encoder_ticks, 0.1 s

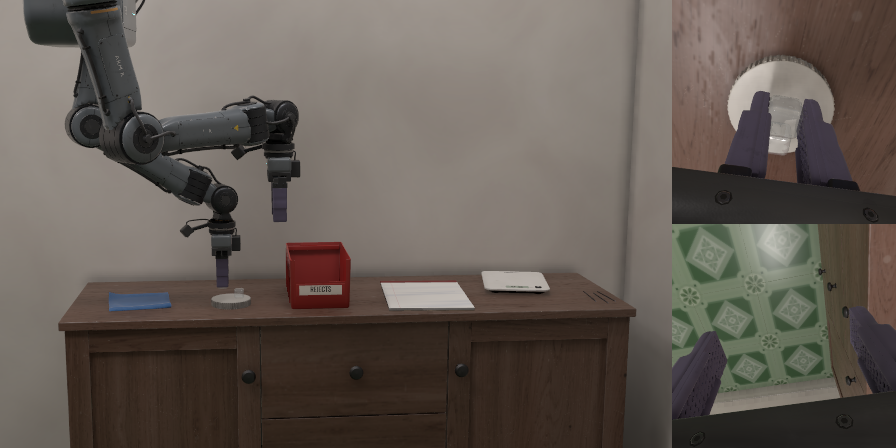R joints 8 -6 -38 90 0 -99 38, 391 33 1075, 0 0 -100, 0 100 0, 94. L joints -18 -6 17 83 1 -64 -19, 258 316 861, 0 0 -100, 0 100 0, 23. Torso joints 743. Base. Camera 319 -1968 1380, 10 98 -16, 100 -10 0
2133,1981,1612,3069,2054,919,2483,94,1841,1975,2245,2998,2059,1317,1828,23,743,0,0,2048

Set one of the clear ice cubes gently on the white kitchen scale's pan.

2133,1981,1612,3069,2054,919,2483,94,1808,1967,2239,3097,2060,1250,1829,20,743,0,0,2048
